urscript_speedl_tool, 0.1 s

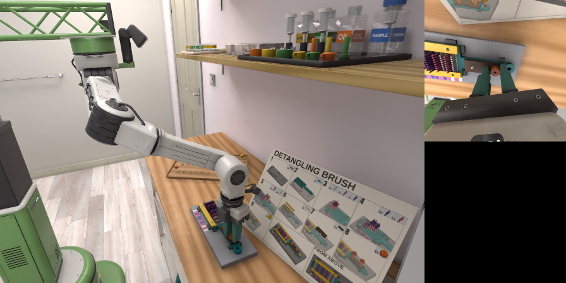R 43 563 588, 0 100 0, 66 0 -75, 25. Base. Camera 620, -1 38 92, 100 4 0

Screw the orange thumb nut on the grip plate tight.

speedl(in_tool([-0.002, 0.002, -0.005, 0.00, 0.00, -0.95]), a=5)
rq_move(166)
set_base([0.000, 0.000, 0.00])
